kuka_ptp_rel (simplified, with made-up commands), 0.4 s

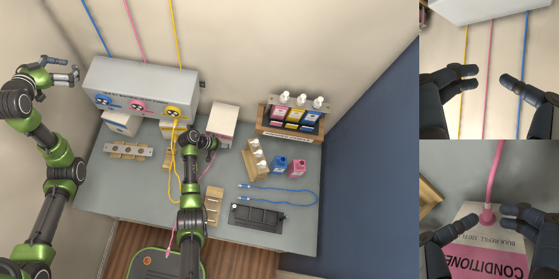R joints -14 40 52 -52 -89 -75, 742 -176 869, 27 -15 -95, -5 98 -17, 29, tips 0 -23 129, 12 22 131, -12 22 131. L joints 12 61 112 -2 -104 -109, 706 279 1440, 77 -43 -47, 48 88 0, 29, tips 0 23 129, 12 -22 130, -12 -23 130. Torso joints 616. Base. Camera 251 -248 2173, 37 8 -93, 19 -98 -1

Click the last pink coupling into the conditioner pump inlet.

R: PTP_REL {A1 1.60, A2 -2.13, A3 14.93, A4 9.01, A5 -11.55, A6 4.58}
R: GRIP(28.3)
L: GRIP(28.6)
